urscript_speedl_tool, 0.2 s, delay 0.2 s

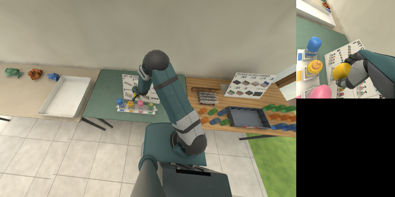R -110 806 468, 1 100 1, -55 0 83, 46, tips 15 17 124, 24 77 125, 7 78 125. Base. Camera 1037, 0 88 47, 100 0 0

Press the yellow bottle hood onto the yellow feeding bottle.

speedl(in_tool([0.096, 0.014, 0.116, 0.00, 0.01, -0.19]), a=5)
rq_move(171)
set_thumb([0.000, 0.000, 0.000])
set_index([0.000, 0.000, 0.000])
set_middle([0.000, 0.000, 0.000])
set_base([0.000, 0.000, 0.00])
